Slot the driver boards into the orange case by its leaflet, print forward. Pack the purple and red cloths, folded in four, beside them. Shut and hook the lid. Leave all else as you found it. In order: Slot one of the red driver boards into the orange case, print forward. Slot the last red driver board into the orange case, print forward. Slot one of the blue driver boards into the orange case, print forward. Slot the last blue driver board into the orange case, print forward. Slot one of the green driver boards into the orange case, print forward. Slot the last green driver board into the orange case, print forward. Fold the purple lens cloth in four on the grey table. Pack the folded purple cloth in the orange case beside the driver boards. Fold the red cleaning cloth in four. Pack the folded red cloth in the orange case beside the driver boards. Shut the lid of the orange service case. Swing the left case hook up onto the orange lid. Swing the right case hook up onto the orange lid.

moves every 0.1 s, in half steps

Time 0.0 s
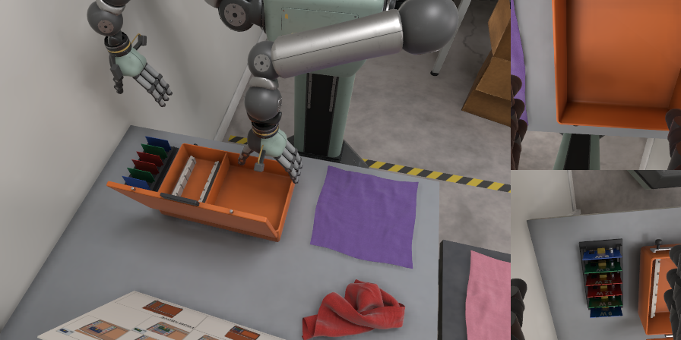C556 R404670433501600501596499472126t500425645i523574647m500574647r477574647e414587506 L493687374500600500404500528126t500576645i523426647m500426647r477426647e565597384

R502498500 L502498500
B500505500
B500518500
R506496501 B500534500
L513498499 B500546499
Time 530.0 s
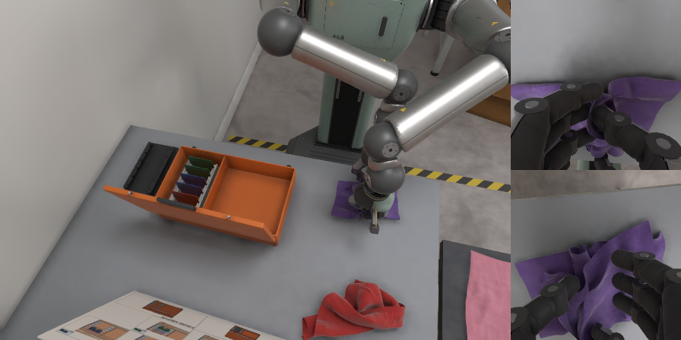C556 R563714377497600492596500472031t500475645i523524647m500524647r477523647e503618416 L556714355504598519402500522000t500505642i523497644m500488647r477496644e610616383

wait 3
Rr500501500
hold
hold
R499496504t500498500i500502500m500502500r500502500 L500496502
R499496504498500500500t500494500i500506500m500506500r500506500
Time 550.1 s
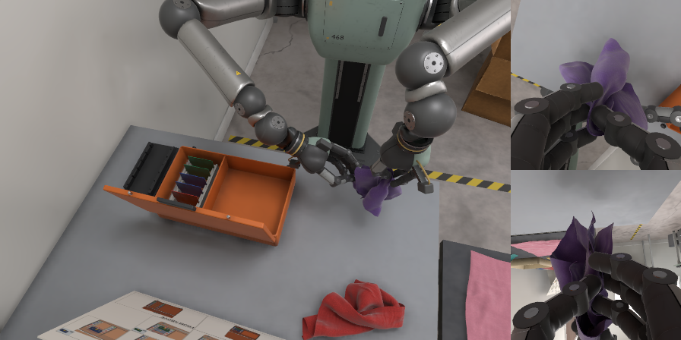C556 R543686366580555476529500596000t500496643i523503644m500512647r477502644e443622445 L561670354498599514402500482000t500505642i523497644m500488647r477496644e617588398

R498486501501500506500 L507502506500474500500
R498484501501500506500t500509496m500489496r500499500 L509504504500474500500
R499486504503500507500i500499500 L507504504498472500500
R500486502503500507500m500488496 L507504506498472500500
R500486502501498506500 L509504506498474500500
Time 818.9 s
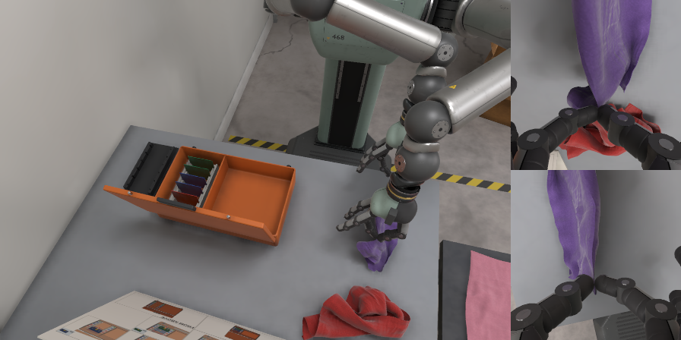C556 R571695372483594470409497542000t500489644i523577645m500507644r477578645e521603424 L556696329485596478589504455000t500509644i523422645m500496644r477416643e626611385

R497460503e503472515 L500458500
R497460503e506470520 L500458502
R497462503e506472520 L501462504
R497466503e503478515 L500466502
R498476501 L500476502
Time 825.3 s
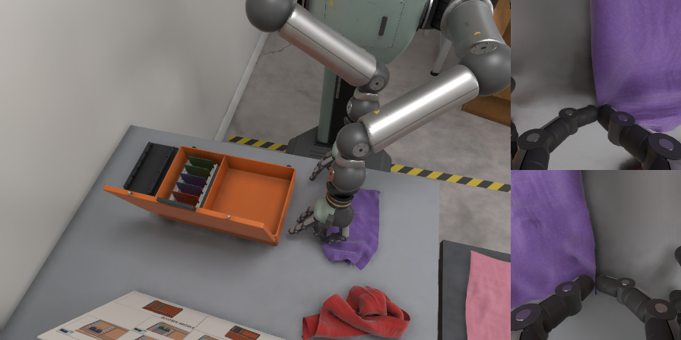C556 R542716380483594470409497542000t500489644i523577645m500507644r477578645e498606422 L527717336485596478589503455000t500509644i523419644m500496644r477415643e601623383

Lt500511501i500483490m500486503r500484489
Lt500509501i500487491
Li500488491r500494495
Lr500495495
hold
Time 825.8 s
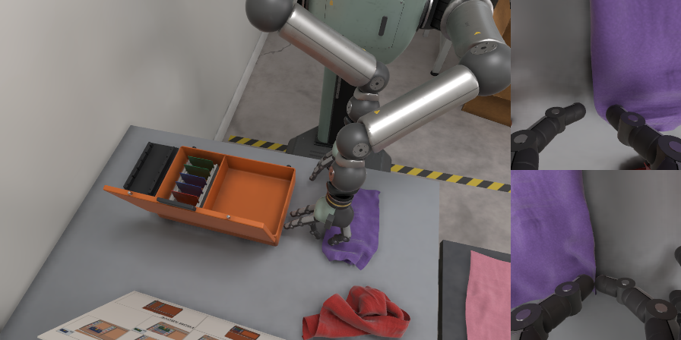C556 R542716380483594470409497542000t500489644i523577645m500507644r477578645e498606422 L527717336485596478589503455019t500519645i523399630m500483647r477400631e601623383

hold
hold
Lr500499500
hold
hold
L500490500t500504500m500496500
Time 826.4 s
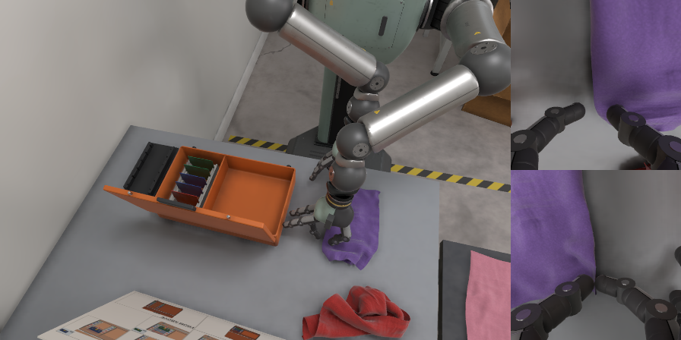C556 R542716380483594470409497542000t500489644i523577645m500507644r477578645e498606422 L527717336485596478589503455019t500519645i523397629m500482647r477397629e601623383

R502496500 L500480498t500505500m500495500
R504492499 L501466494502500499500t500505500m500495500
R507490497 L506456491
R509488498 L517454490
R511488496500502498500 L531458491500504500500
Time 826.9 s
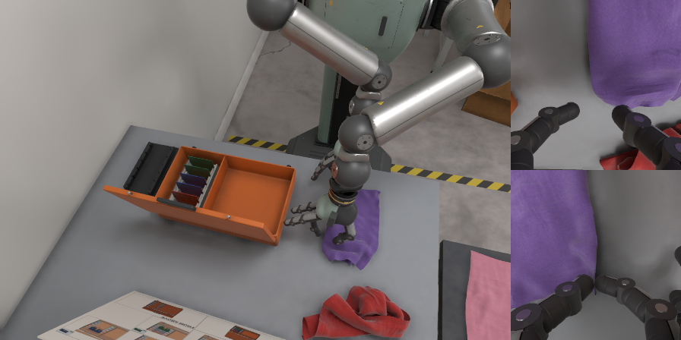C556 R543715379483594470409497542000t500489644i523577645m500507644r477578645e499605422 L529708334486597479589503455030t500524645i523397629m500477647r477397629e602619384

R514488495 L550462489500506500500
R515488495502502500500 L565464484500506500500e551474500
R515488497 L573474484500506500500
R513488497 L575480485500506500500
R513490497 L571488488500506500500
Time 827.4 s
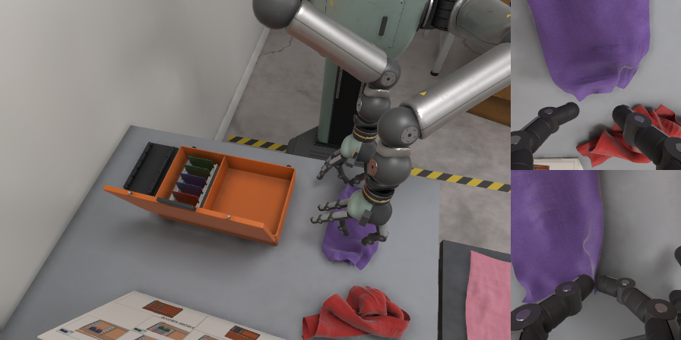C556 R547712378483594471410497543000t500489644i523577645m500507644r477578645e502604422 L546700330484597480586504449030t500525645i523397629m500477647r477397629e618613384

R514490495500502498500 L568494491498508501500
R514490495 L564498498495510503500
R514492495500504498500 L566500507495510505500
R514492495 L566502515495510505500e579500514
R514492495502504500500 L569504522495512505500e584502519
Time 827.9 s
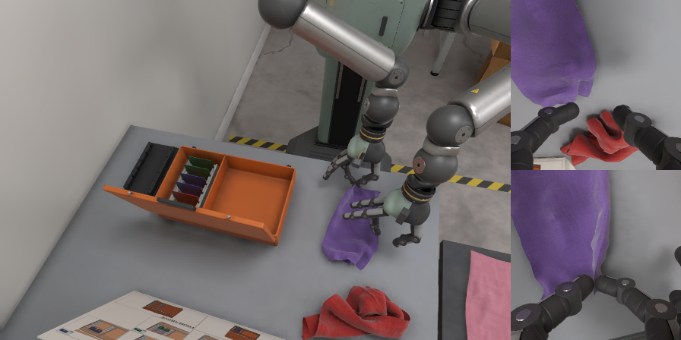C556 R551710376483595473411497545000t500489644i523577645m500507644r477578645e505604422 L564701330479595478581504442030t500525645i523397629m500477647r477397629e639612386

R514492493 L568506526494512507500e585510522
R514494495500502500500 L565512529495510505500
R512494494500504498500 L557514530497510505500
R507496496 L549514528497508503500
R505496497 L534510520498506501500
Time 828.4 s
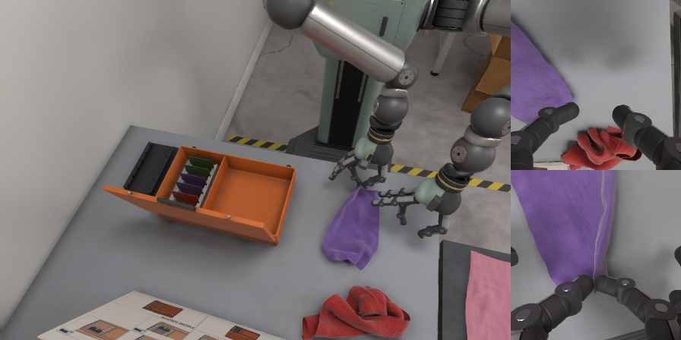C556 R555709374483595474412497548000t500489644i523577645m500507644r477578645e509605421 L581704337472593476575506434030t500525645i523397629m500477647r477397629e661616393

R504498501 L518506512
L506502508
L501498504500500500500
R498498501
hold
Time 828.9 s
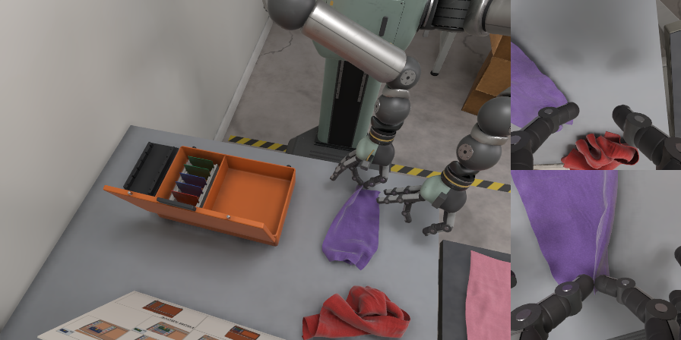C556 R555709374483595474412497548000t500489644i523577645m500507644r477578645e509605421 L583705339472593476574505433030t500525645i523397629m500477647r477397629e664617395

R500496502
R500488502e506490499 L500490502e498490500
R500474502e506476499 L499474504e498474500
R499460504e502464499 L497458503e498462500
R497448503e500458500 L497446503e498456500
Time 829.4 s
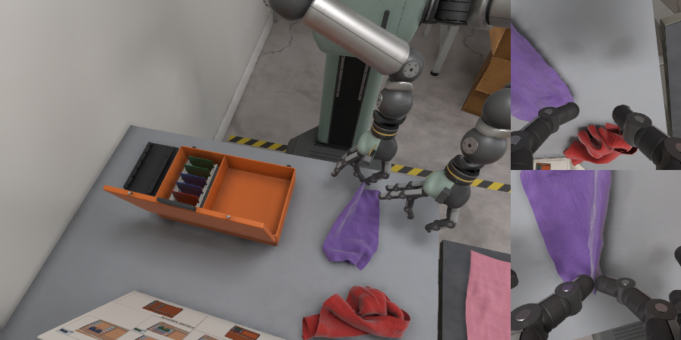C556 R555702374483595474412497548000t500489644i523577645m500507644r477578645e509600422 L583698339472593476574505433030t500525645i523397629m500477647r477397629e664612395

R498450501e502460500 L500450502e498458500
R500456502e502464499 L500456502e498462500
R500460502e503464497 L500460502e499464498
R500458502e503462497 L500458502e499460498
R497464503e505464497 L498462501e497460497
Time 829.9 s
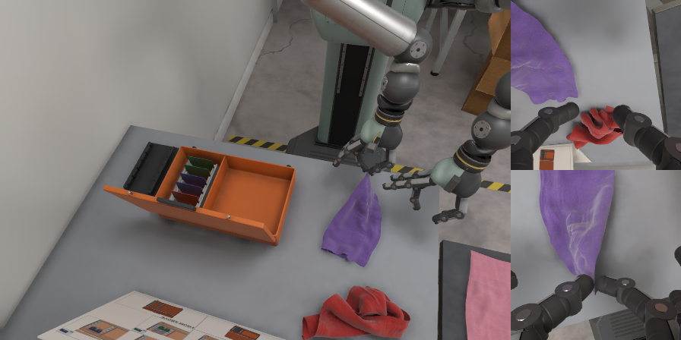C556 R555690374483595474412497548000t500489644i523577645m500507644r477578645e509588422 L583687339472593476574506433030t500525645i523397629m500477647r477397629e664601395

R499478504e505476495 L497476503e497470495
hold
hold
R498498501
hold
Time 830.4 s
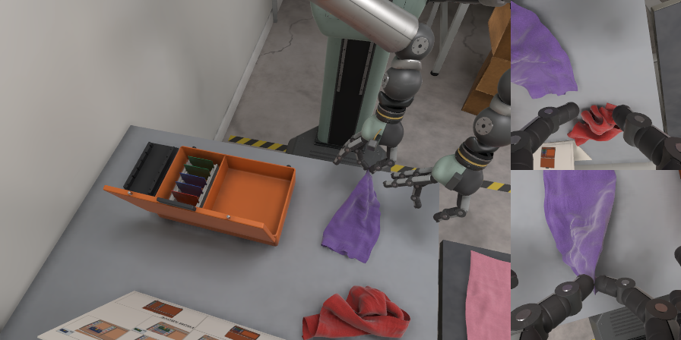C556 R555689374483595474412497548000t500489644i523577645m500507644r477578645e510585422 L583685339472593476574506433030t500525645i523397629m500477647r477397629e664597395

hold
hold
hold
hold
hold
